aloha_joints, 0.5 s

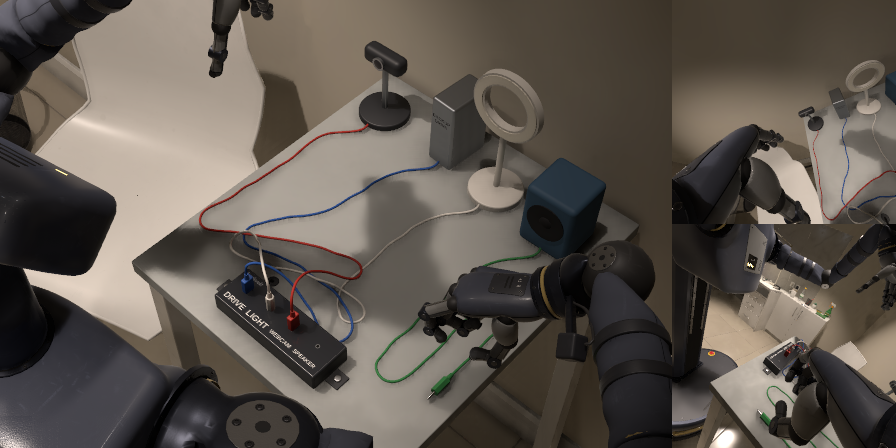R joints 74 81 -78 104 -41 80 107, 374 -302 123, -20 23 -95, -2 97 24, 16, tips 17 25 106, 17 69 108, 6 43 74, -10 40 66, -22 40 59. L joints 92 18 -52 96 56 -116 59, 546 58 337, 0 0 -100, -100 0 0, 96, tips 15 12 123, 21 -106 124, 4 -106 125, -13 -107 122, -28 -104 102. Torso joints 574. Camera -234 -465 1090, 57 30 -77, 43 -90 -2
[1.604, 0.308, -0.901, 1.684, 0.980, -2.016, 1.036, 1.00, 0.015, 0.012, 0.123, 0.021, -0.106, 0.124, 0.004, -0.106, 0.125, -0.013, -0.107, 0.122, -0.028, -0.104, 0.102, 1.290, 1.422, -1.364, 1.820, -0.719, 1.398, 1.873, 0.17, 0.017, 0.025, 0.106, 0.017, 0.069, 0.108, 0.006, 0.043, 0.074, -0.010, 0.040, 0.066, -0.022, 0.040, 0.059, 0.574]

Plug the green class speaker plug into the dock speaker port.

[1.605, 0.307, -0.901, 1.684, 0.981, -2.017, 1.037, 1.00, 0.015, 0.012, 0.123, 0.021, -0.106, 0.124, 0.004, -0.106, 0.125, -0.013, -0.107, 0.122, -0.028, -0.104, 0.102, 1.288, 1.287, -1.574, 1.683, -0.836, 1.289, 2.191, 0.17, 0.017, 0.025, 0.106, 0.017, 0.069, 0.108, 0.006, 0.043, 0.074, -0.010, 0.040, 0.065, -0.021, 0.040, 0.059, 0.574]
